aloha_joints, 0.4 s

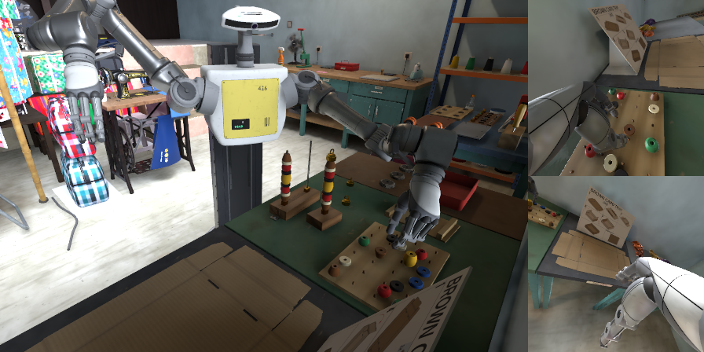R joints 30 147 -46 117 -32 34 162, 424 -473 1079, 0 0 -100, 100 0 0, 104, tips 9 -10 133, 25 112 135, 7 113 135, -11 113 131. L joints 58 35 -31 81 68 -74 21, 776 128 872, -16 -32 -93, -90 44 0, 23, tips 14 -23 134, 16 -78 135, 7 -47 80, -11 -43 71. Torso joints 582. Base. Camera 1209 -353 1305, -84 31 -44, 34 94 1
[1.016, 0.609, -0.533, 1.421, 1.183, -1.284, 0.374, 0.22, 0.014, -0.023, 0.134, 0.016, -0.078, 0.135, 0.007, -0.047, 0.080, -0.011, -0.043, 0.071, 0.518, 2.567, -0.804, 2.043, -0.567, 0.595, 2.832, 1.00, 0.009, -0.010, 0.133, 0.025, 0.112, 0.135, 0.007, 0.113, 0.135, -0.011, 0.113, 0.131, 0.582, 0.000, 0.000, 0.000]

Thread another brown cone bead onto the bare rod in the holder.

[1.007, 0.600, -0.540, 1.437, 1.168, -1.280, 0.391, 0.21, 0.014, -0.023, 0.134, 0.016, -0.077, 0.135, 0.007, -0.047, 0.081, -0.011, -0.044, 0.071, 0.519, 2.566, -0.804, 2.042, -0.567, 0.595, 2.831, 1.00, 0.009, -0.010, 0.133, 0.025, 0.112, 0.135, 0.007, 0.113, 0.135, -0.011, 0.113, 0.131, 0.582, 0.000, 0.000, 0.000]
